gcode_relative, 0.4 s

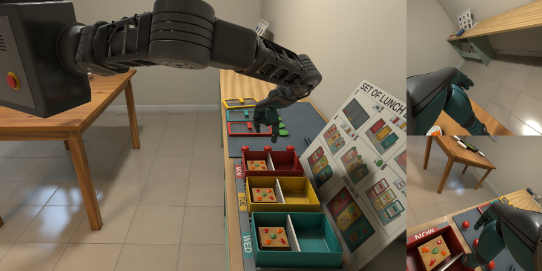R 297 -591 116, 1 -3 -100, 54 84 -2, 39, tips 15 10 125, 15 84 126, 6 44 74, -10 40 66. L 379 383 237, 0 0 -100, -100 0 0, 96, tips 15 12 123, 21 -106 124, 4 -106 125, -13 -107 122. Base. Camera -453 -832 495, 76 47 -44, 51 -86 -3

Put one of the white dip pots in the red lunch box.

T1 G91 G1 X0.0 Y0.0 Z0.0 A0.0 B0.0 C0.0 S38.8
M100 (base) -1.3 1.5 1.2
